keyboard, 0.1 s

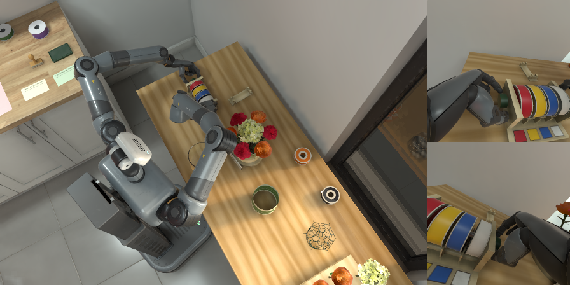R -80 1504 774, 21 95 24, 91 -28 29, 14, tips 16 25 123, 25 67 125, 6 45 64, -14 43 56. L -172 1509 944, 37 71 -61, -78 -12 -61, 26, tips 16 -17 123, 26 -76 125, 6 -44 74, -13 -40 66. Base. Camera 1558, -4 93 37, 100 4 0

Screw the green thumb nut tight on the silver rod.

R> x14 L> w1 i2 j1
